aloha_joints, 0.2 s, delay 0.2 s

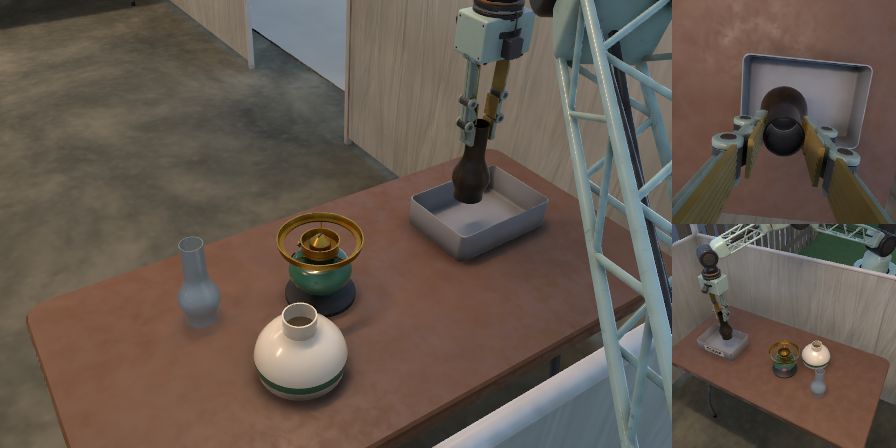R joints 34 62 46 0 71 -34, 906 -592 995, 0 0 -100, 0 -100 0, 42. Torso joints 151. Camera 69 253 1611, 68 -42 -60, -52 -86 1
[0.594, 1.089, 0.806, 0.001, 1.244, -0.591, 0.24, 0.151]

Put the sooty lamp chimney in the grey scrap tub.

[0.595, 1.113, 0.831, 0.003, 1.197, -0.592, 0.17, 0.151]
